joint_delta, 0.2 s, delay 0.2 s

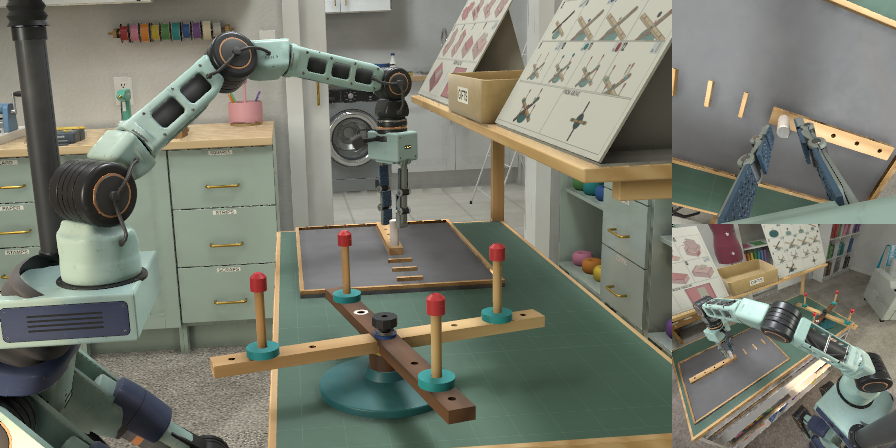R joints -46 53 -32 58 25 76 -14, 577 329 833, 0 0 -100, -55 84 0, 36. Torso joints 200. Base. Camera 336 -1324 1204, 7 97 -22, 100 -8 -4

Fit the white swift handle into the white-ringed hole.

R491512485512518483490500 T501 B500500500
